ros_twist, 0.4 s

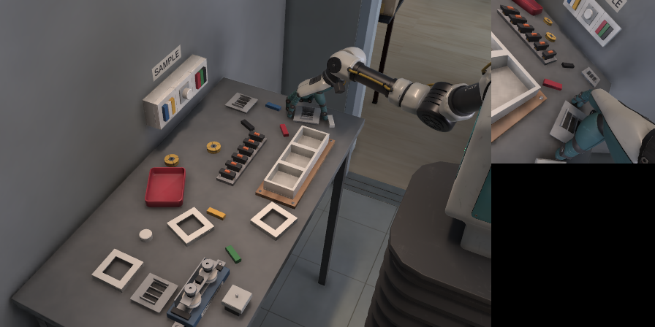R 525 -471 17, 0 0 -100, 96 26 0, 93, tips 15 -7 124, 24 101 125, 6 101 125, -10 40 66, -21 39 60. Base. Camera 89 791 1042, 33 -65 -68, -89 -46 0

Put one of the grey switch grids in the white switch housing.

twist: {linear: {x: 0.000, y: 0.000, z: 0.000}, angular: {x: 0.00, y: 0.00, z: 0.00}}
gripper: {position: 0.060}
thumb: {thumb_x: 0.000, thumb_y: 0.019, thumb_z: 0.002}
index: {index_x: -0.001, index_y: -0.020, index_z: 0.001}
middle: {middle_x: 0.000, middle_y: -0.026, middle_z: 0.000}
ring: {ring_x: 0.000, ring_y: 0.000, ring_z: 0.000}
little: {little_x: 0.000, little_y: 0.000, little_z: 0.000}
cmd_vel: {linear: {x: 0.000, y: 0.000}, angular: {z: 0.000}}
